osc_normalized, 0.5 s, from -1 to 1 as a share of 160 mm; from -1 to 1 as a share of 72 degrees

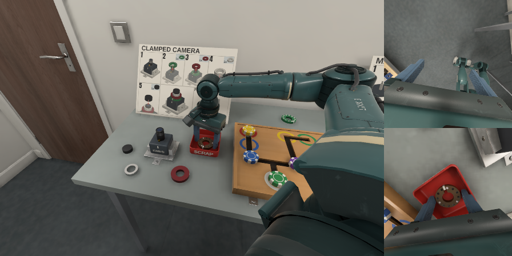R 423 -365 869, -1 0 -100, 94 35 -1, 64. L 356 374 1072, 0 0 -100, 0 -100 0, 110. Base. Head -37 38. Camera 98 -52 1281, 62 -48 -62, -61 -79 0

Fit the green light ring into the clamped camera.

[-0.002, -0.013, 0.207, 0.000, 0.001, -0.021, -0.31, 0.000, 0.000, 0.000, 0.000, 0.000, 0.000, -1.00, 0.000, 0.000, 0.000, 0.000, 0.000]
